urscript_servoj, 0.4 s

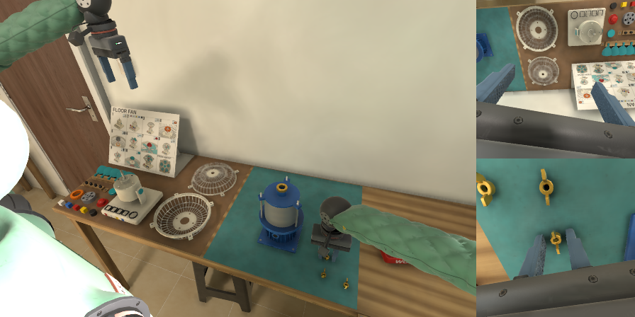R joints 93 55 -118 118 -102 67 -130, 642 -273 795, 0 0 -100, -26 97 0, 30. L joints 138 69 -102 124 123 -107 54, 516 349 1334, 0 0 -100, 8 100 0, 110. Torso joints 664. Base. Camera 108 -363 1571, 64 49 -59, 56 -82 -8
servoj([1.6148, 0.9660, -2.0535, 2.0574, -1.7750, 1.1656, -2.2769]) # right
rq_move(186) # right
servoj([2.4092, 1.1978, -1.7831, 2.1586, 2.1425, -1.8649, 0.9392]) # left
rq_move(0) # left
set_torso([0.664])
set_base([0.000, 0.000, 0.0000])

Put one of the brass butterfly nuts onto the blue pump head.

servoj([1.6135, 0.9687, -2.0530, 2.0601, -1.7822, 1.1607, -2.2743]) # right
rq_move(240) # right
set_base([0.000, 0.000, 0.0002])
